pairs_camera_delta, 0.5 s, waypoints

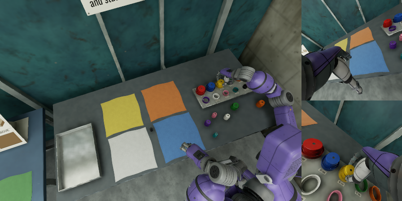R 477 -131 1087, 8 46 88, -38 -80 45, 33, tips 16 20 124, 23 68 125, 6 69 125, -10 43 56. L 208 261 766, 8 46 88, 61 68 -41, 96, tips 15 12 123, 21 -106 124, 4 -106 125, -13 -107 122. Base. Camera 989, -8 -46 -88

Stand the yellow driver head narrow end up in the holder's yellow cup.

R: position x=+1 y=+0 z=+0 rotation rx=-0.1 ry=+0.0 rz=+0.0 grip=+6 thumb thumb_x=+0 thumb_y=-3 thumb_z=+0 index index_x=+0 index_y=+3 index_z=+0 middle middle_x=+0 middle_y=+3 middle_z=+0 ring ring_x=+0 ring_y=-1 ring_z=+0 | L: position x=+0 y=+0 z=+0 | base forward=+0 left=+0 turn_left=+0.0
